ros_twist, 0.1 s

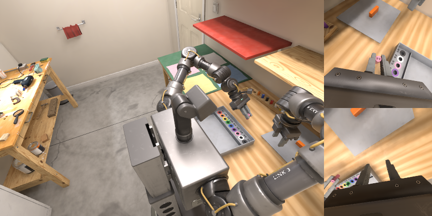R 475 -90 147, 0 0 -100, -34 -94 0, 44. L 497 118 96, 23 -68 -69, -95 -32 0, 14. Base. Camera -78 -355 860, 13 71 -70, 93 -33 -16

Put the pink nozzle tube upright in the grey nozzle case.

right_twist: {linear: {x: 0.000, y: 0.000, z: 0.000}, angular: {x: 0.00, y: 0.00, z: 0.00}}
right_gripper: {position: 0.044}
left_twist: {linear: {x: -0.123, y: -0.096, z: 0.007}, angular: {x: 0.00, y: 0.03, z: -0.66}}
left_gripper: {position: 0.010}
cmd_vel: {linear: {x: 0.000, y: 0.000}, angular: {z: 0.00}}
